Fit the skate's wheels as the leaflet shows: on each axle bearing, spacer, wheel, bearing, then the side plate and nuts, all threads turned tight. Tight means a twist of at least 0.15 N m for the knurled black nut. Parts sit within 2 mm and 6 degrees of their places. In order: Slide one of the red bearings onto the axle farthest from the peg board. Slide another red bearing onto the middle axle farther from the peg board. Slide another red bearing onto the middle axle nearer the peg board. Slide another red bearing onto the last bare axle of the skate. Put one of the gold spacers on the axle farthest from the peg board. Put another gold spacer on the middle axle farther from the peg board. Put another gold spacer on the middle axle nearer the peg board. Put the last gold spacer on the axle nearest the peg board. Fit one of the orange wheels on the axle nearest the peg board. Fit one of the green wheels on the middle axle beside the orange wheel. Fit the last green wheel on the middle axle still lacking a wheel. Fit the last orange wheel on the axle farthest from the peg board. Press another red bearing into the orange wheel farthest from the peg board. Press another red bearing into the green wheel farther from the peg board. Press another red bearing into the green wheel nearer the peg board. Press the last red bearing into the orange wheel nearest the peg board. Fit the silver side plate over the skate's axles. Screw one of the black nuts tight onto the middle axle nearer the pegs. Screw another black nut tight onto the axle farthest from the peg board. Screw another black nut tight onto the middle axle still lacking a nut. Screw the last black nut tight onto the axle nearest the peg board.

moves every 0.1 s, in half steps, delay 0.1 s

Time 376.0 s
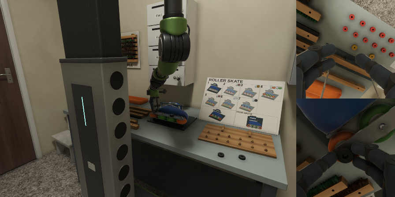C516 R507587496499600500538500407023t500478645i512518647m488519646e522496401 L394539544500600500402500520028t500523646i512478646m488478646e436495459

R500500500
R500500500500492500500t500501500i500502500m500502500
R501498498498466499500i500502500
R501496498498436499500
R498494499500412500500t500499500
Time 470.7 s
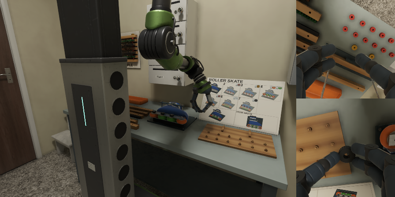C516 R565572451500600499413500549016t500483645i512516647m488516647e507492388 L394539544500600500402500520028t500523646i512478646m488478646e436495459

R467500540502398501500
R466502537503396500500
R466502537503396500500
R465504536502398501500
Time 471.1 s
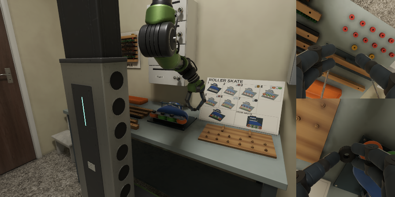C516 R559572458500600499401499490016t500483645i512516647m488516647e507490382 L394539544500600500402500520028t500523646i512478646m488478646e436495459

R462506536502398501500
R456510537502402501500
R445518538503414500500t500507498i500493498m500493498
R442522535503434500500
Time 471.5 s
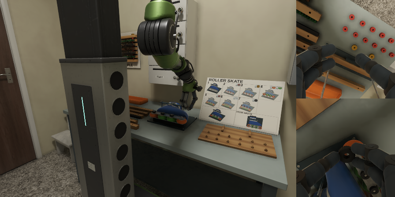C516 R553573465500600499423499436016t500483645i512516647m488516647e507489379 L394539544500600500402500520028t500523646i512478646m488478646e436495459

R458516522502460501500
R478508511
hold
hold
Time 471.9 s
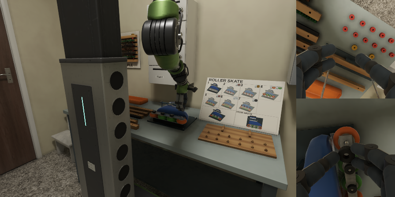C516 R546576469500600499441500420016t500483646i512516647m488515646e510490378 L394539544500600500402500520028t500523646i512478646m488478646e436495459

hold
R500514497503502500500
R500528497506500499500
R500542497507500498500
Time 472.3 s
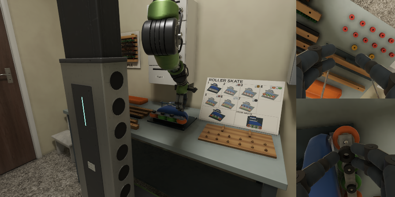C516 R546577469500600500440500420016t500483646i512516647m488515646e510490379 L394539544500600500402500520028t500523646i512478646m488478646e436495459

R500542497505500497500
R500536497
R500528497
R501522498
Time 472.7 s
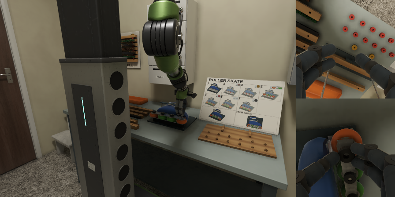C516 R546584469501600503440503420016t500483646i512516647m488515646e510490379 L394539544500600500402500520028t500523646i512478646m488478646e436495459

R500518500
R500510500
hold
hold
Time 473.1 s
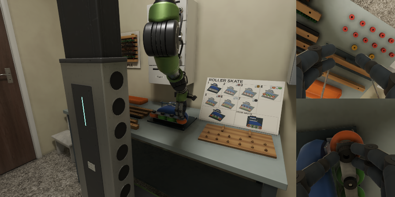C516 R546587469501600503440503420016t500483646i512516647m488515646e511491381 L394539544500600500402500520028t500523646i512478646m488478646e436495459

R500502497500526500500t500509497i500493497m500493497
R500502497500550500500t500511496i500491497m500492497
R501502498500572500500
R501500498500584500500
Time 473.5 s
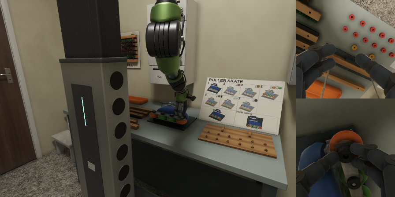C516 R546587469502600503424503435015t500482646i512515646m488515646e514491382 L394539544500600500402500520028t500523646i512478646m488478646e436495459

R501500498500606500500i500492497
R501500498500628500500
R501500498498646499500
R501500498497652500500
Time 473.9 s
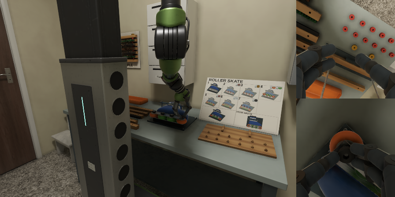C516 R546587468502600502401502487015t500483645i512515646m488515646e518493387 L394539544500600500402500520028t500523646i512478646m488478646e436495459

R500500497497654500500
R500500497499652502500
R498500499499652502500
R498500499500652503500
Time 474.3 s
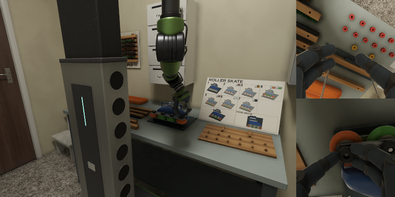C516 R546587468502600500428502569015t500483645i512515646m488515646e519496401 L394539544500600500402500520028t500523646i512478646m488478646e436495459

R498500499499654502500
R498500499500654503500
R498500499499652502500
R498500499500652503500
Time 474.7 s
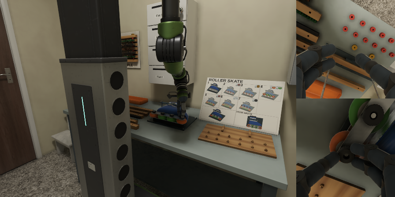C516 R546587468500600499521501598015t500483645i512515646m488515646e521496412 L394539544500600500402500520028t500523646i512478646m488478646e436495459

R498500499500652500500
R500500500500652500500
R500500500500652500500
R500500500500652500500
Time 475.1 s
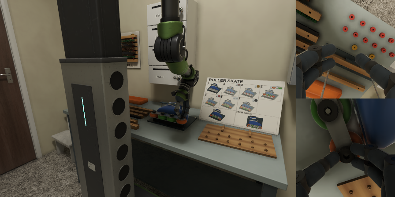C516 R546587468499600499584501555015t500483645i512515646m488515646e521496411 L394539544500600500402500520028t500523646i512478646m488478646e436495459

R500500500501654498500
R500502500501654498500
R500502500501652498500
R500500500501652498500
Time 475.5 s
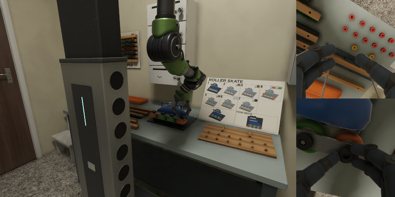C516 R546587469499600500591501458015t500483645i512515646m488515646e512495401 L394539544500600500402500520028t500523646i512478646m488478646e436495459

R501500498501652498500
R501500498501648498500
R501502498501628498500
R500502497500606497500
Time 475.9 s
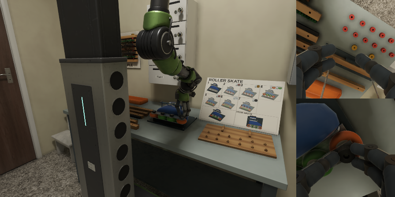C516 R546587469499600500527500404015t500483645i512515646m488515646e505492390 L394539544500600500402500520028t500523646i512478646m488478646e436495459

R500502497498592499500
R500500497501570498500
R501500498501542498500
hold
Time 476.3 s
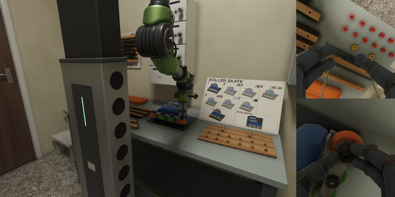C516 R546587469499600500482500402015t500483645i512515646m488515646e506491385 L394539544500600500402500520028t500523646i512478646m488478646e436495459

hold
hold
R498502499500500500500
Rm500491497
hold
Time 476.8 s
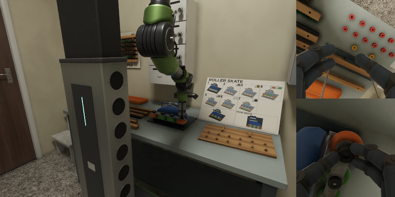C516 R546587469500600500481500402015t500483645i512515646m488515646e506491384 L394539544500600500402500520028t500523646i512478646m488478646e436495459

hold
Rt500505499i500496499m500495499
Rt500501500i500500501m500500501
Rt500499500i500502500m500502500
Rt500497500i500503500m500503500
Rt500497499i500503499m500503499
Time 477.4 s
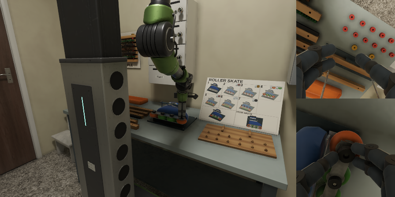C516 R546587469500600500481500402018t500481646i512517647m488517647e506491384 L394539544500600500402500520028t500523646i512478646m488478646e436495459

R501500498
hold
Rt500499500i500501500m500502500
R500498500500486500500i500501500
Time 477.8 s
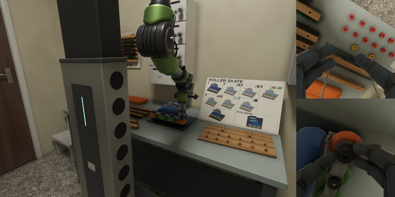C516 R546587469500600500481500402024t500479645i512519646m488519646e506491384 L394539544500600500402500520028t500523646i512478646m488478646e436495459

R498498499500460500500
R498496499500434500500
R500496500500418500500
R500496503500396500500
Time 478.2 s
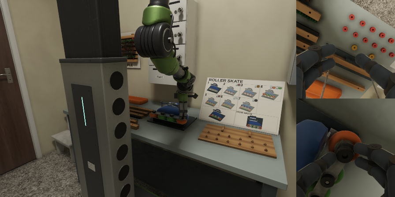C516 R546587468500600499505499400025t500478645i512520646m488520646e505491386 L394539544500600500402500520028t500523646i512478646m488478646e436495459

R500498503502372501500
R500498500502356501500i500501500
R500498500502348501500
R500500497500348500500
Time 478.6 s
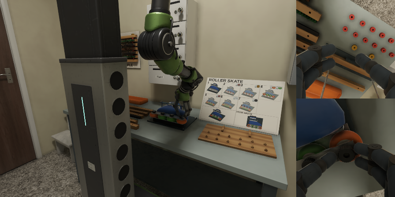C516 R546587469500600500570500429025t500478645i512520646m488520646e507494395 L394539544500600500402500520028t500523646i512478646m488478646e436495459

R500500497499346502500
R500500497499348502500
R500500497499346502500
R500500497497348500500
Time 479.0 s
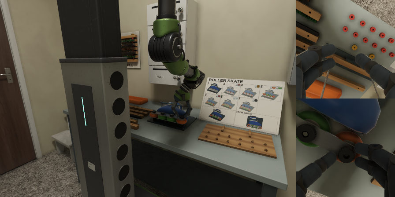C516 R546587469500600501599500511025t500478645i512521646m488520646e516496405 L394539544500600500402500520028t500523646i512478646m488478646e436495459

R501498498497348500500
R501498498498348499500
R500498497500348500500
R500500497500348500500
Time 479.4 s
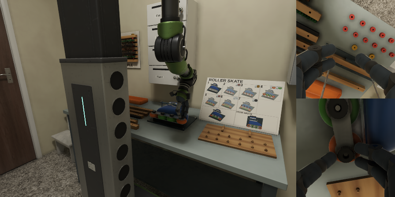C516 R546587468500600501554499584025t500478645i512521646m488520646e521496411 L394539544500600500402500520028t500523646i512478646m488478646e436495459

R500500497498348499500
R500500497498348499500
R501498498498348499500
R500498497500348500500
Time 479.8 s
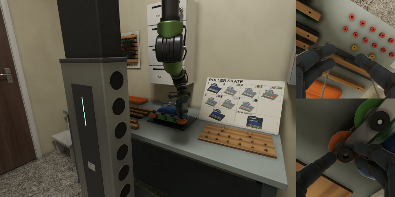C516 R546587468500600500457500590025t500478645i512521646m488520646e520496407 L394539544500600500402500520028t500523646i512478646m488478646e436495459

R501498498500348500500
R500500497500348500500
R500500497501348498500
R500500497503348500500
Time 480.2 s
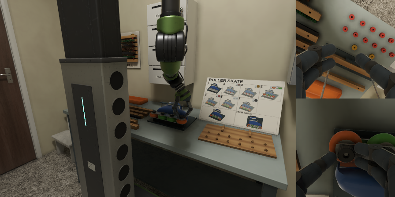C516 R546587469499600499406499534025t500478645i512521646m488520646e519495399 L394539544500600500402500520028t500523646i512478646m488478646e436495459

R498500499503350500500
R500500500503366500500
R498502499503388500500
R498504499503404500500
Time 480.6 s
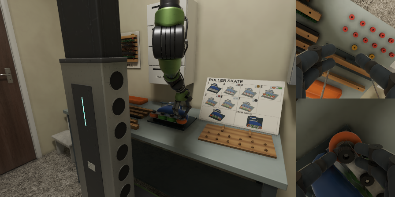C516 R546587468499600499413499451025t500478645i512521646m488520646e516493386 L394539544500600500402500520028t500523646i512478646m488478646e436495459

R500502500503426500500
R502500501503454500500
hold
hold
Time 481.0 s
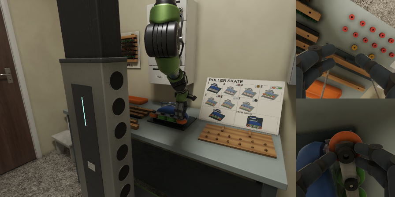C516 R546587469500600500439500421025t500478645i512521646m488520646e511491383 L394539544500600500402500520028t500523646i512478646m488478646e436495459

hold
R500500497500500500500
hold
Rt500504500i500496500m500496500
hold
Rm500496500
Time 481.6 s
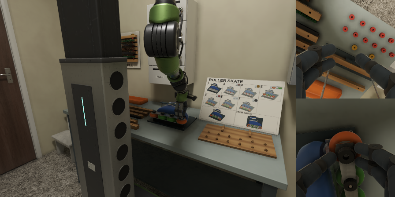C516 R546587469500600500440500420022t500480645i512519646m488519646e511491382 L394539544500600500402500520028t500523646i512478646m488478646e436495459

Rt500499500i500496500m500496500
Rt500502500i500499500m500499500
Rt500506498i500497499m500497499
R500500500t500510496i500495498m500494498
Rt500510496i500494498m500493497
R498500499500512500500t500510497i500494498
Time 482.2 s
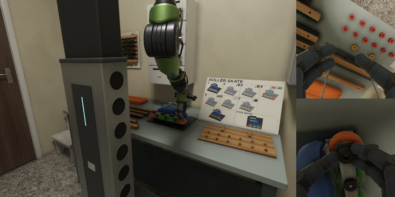C516 R546587469500600500439500420017t500482645i512516646m488516646e511491382 L394539544500600500402500520028t500523646i512478646m488478646e436495459

R498500496500538500500i500493498m500493497
R500500497500564500500m500493498
R501500498500580500500i500494498
R501500498500602500500i500495498
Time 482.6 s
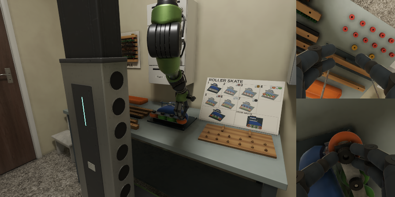C516 R546587469499600500419499441016t500482645i512515646m488515646e514492384 L394539544500600500402500520028t500523646i512478646m488478646e436495459

R500500497498624499500
R500500497498644499500
R500500497498652499500
R498498499498654499500
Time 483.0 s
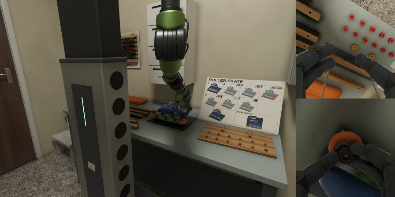C516 R546588468499600501400499503016t500482645i512515646m488515646e518494390 L394539544500600500402500520028t500523646i512478646m488478646e436495459

R498498499498652499500
R498498499497652500500
R498500499499652502500
R498498499499652502500
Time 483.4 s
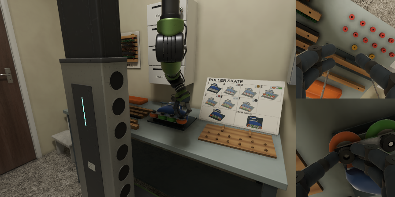C516 R546587468500600501450499586016t500483645i512515646m488516646e520496406 L394539544500600500402500520028t500523646i512478646m488478646e436495459

R498498499499652502500
R500498500499652502500
R500500500499652502500
R500498500499652502500
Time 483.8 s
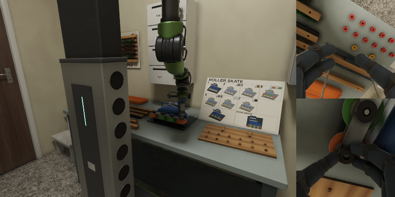C516 R546588468500600501536499593016t500483645i512515646m488516646e521496412 L394539544500600500402500520028t500523646i512478646m488478646e436495459

R500498500499652502500
R500498500500654500500
R500500500500654500500
R500498500500654500500
